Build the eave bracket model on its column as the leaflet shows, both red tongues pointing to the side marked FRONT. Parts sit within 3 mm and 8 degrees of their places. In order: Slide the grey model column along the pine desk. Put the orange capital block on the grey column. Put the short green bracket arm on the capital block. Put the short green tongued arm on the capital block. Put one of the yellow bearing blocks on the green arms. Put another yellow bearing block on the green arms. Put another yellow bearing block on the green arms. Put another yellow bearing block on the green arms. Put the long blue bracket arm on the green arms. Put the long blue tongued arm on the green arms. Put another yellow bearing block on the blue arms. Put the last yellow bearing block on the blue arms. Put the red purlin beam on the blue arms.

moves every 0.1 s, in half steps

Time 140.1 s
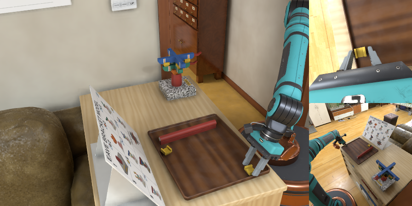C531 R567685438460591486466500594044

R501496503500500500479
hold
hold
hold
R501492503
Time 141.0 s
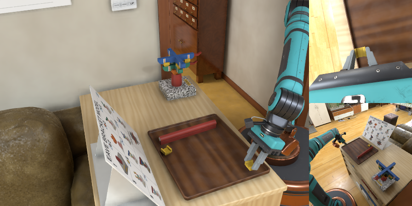C531 R567678439460591486466500594031

R484368550500514500500
R473368577499524502500
R463380606499534502500
R456394625500540500500
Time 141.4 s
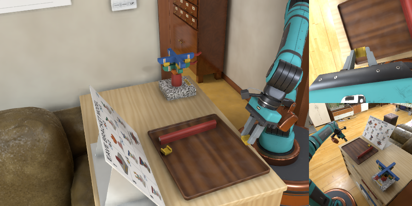C531 R563657449459591490477501597031

R453410637500542500500
R450424645502546500500
R448434653502548502500
R448442656502550502500
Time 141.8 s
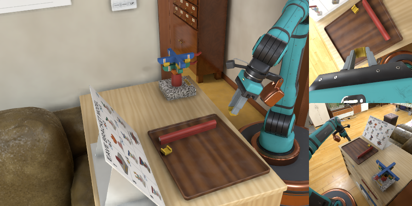C531 R556645469458591499498501600031

R447450659502552500500
R448456659502554500500
R447462661502554500500
R449466663502556501500
